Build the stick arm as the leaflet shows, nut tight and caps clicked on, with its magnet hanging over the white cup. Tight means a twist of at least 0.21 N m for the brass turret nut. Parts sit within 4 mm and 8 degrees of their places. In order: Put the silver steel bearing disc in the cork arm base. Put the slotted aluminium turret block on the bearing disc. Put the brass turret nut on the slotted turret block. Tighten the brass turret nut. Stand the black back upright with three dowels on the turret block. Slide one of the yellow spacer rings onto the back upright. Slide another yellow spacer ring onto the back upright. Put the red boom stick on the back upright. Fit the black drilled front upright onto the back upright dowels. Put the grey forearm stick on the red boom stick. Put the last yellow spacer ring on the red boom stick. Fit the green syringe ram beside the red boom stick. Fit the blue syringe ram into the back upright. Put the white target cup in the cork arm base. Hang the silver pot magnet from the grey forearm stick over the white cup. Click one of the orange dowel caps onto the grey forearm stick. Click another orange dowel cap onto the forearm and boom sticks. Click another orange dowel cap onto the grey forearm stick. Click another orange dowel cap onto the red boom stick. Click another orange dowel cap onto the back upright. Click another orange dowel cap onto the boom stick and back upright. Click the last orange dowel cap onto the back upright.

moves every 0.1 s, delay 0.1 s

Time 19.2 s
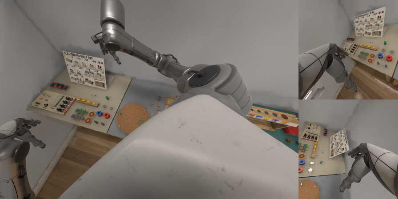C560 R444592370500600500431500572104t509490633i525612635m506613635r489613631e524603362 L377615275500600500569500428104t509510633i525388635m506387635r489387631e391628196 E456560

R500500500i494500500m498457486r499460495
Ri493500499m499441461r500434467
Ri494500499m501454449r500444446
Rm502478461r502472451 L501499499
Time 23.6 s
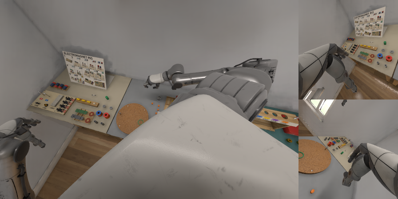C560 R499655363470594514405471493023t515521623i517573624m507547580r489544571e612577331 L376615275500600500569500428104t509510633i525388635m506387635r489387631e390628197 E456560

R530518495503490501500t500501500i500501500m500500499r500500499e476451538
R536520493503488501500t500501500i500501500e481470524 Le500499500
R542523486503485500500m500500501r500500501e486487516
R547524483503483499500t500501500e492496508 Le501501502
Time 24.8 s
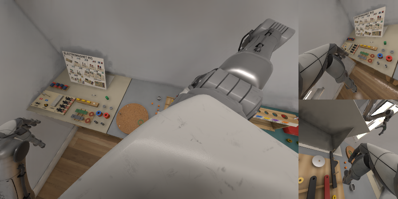C560 R555682344471596504428481434018t516526622i518574623m507547580r489544572e604555346 L376615275500600500569500428104t509510633i525388635m506387635r489387631e390628197 E456560

R544511474501485489500
R543512474501485489500
R543514474501484489500
R541518475501483489500
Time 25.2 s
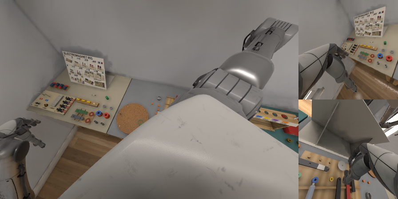C560 R575686334486599501442492419018t516526622i518574623m507547580r489544572e605554345 L376615275500600500569500428104t509510633i525388635m506387635r489387631e390628197 E456560

R537523477501483490500
R524528484500487493500
R510531492500493496500e492530504
R500523498500497498500
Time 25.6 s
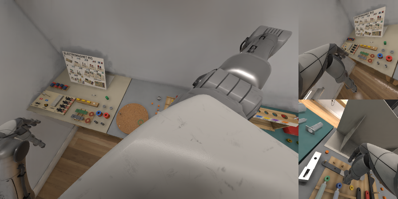C560 R592696325498600500461499408018t516526622i518574623m507547580r489544572e605561345 L376615275500600500569500428104t509510633i525388635m506387635r489387631e390628197 E456560

R497510500
hold
R498500498501500500500
hold
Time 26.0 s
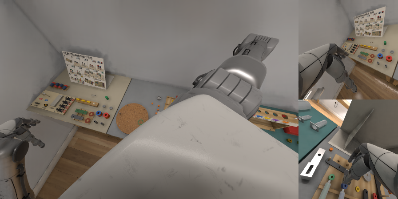C560 R592701324500600500464500407018t516526622i518574623m507547580r489544572e603566346 L376615275500600500569500428104t509510633i525388635m506387635r489387631e390628197 E456560

hold
hold
hold
R500499499
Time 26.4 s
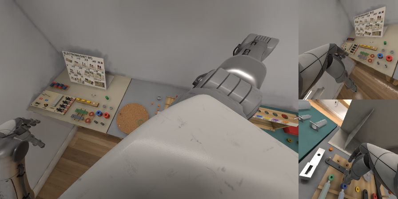C560 R592702324500600500464500407018t516526622i518574623m507547580r489544572e603566346 L376615275500600500569500428104t509510633i525388635m506387635r489387631e390628197 E456560

hold
R500498498
hold
hold
hold
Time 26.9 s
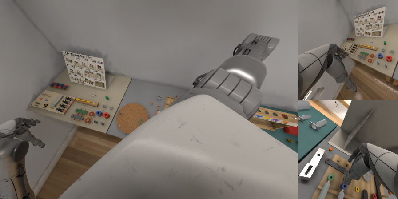C560 R592701324500600500464500407018t516526622i518574623m507547580r489544572e603566346 L376615275500600500569500428104t509510633i525388635m506387635r489387631e390628197 E456560

R502508498
R503516498
R503518499500499500500
R502516499
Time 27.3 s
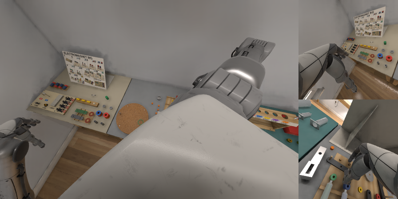C560 R593706324500600500464500407018t516526622i518574623m507547580r489544572e603570345 L376615275500600500569500428104t509510633i525388635m506387635r489387631e390628197 E456560

R501513499
R500509498
R500504498
hold
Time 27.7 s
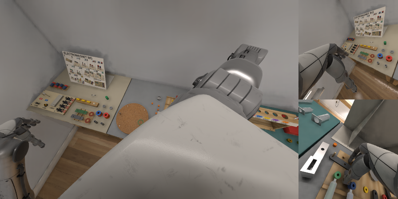C560 R593711324500600500464499407018t516527622i518574623m507547580r489544572e602576344 L376615275500600500569500428104t509510633i525388635m506387635r489387631e390628197 E456560

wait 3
Ri500501501
hold
Rt500501500i500499501
Rt501505500i501495500
hold
Rt501505500i501495500
